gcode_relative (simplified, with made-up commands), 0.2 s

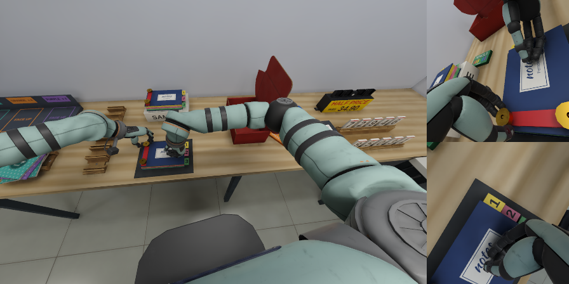R 462 64 52, 33 71 -62, -27 -56 -78, 4, tips 13 31 105, 18 48 105, 3 47 105. L 519 150 49, -1 2 -100, -50 87 2, 23, tips 11 -22 104, 18 -57 105, 3 -57 105. Base. Camera 137 -19 546, 54 -17 -82, -25 -97 4

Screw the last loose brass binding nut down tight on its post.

T1 G91 G1 X0.0 Y0.0 Z0.0 A0.0 B0.0 C0.0 S17.7
T2 G91 G1 X-0.8 Y-0.3 Z0.2 A-0.2 B0.3 C19.1 S28.3
T2 M100 (thumb) 0.2 1.1 0.0
T2 M100 (index) -0.1 -1.3 0.0
T2 M100 (middle) 0.0 -1.2 0.0
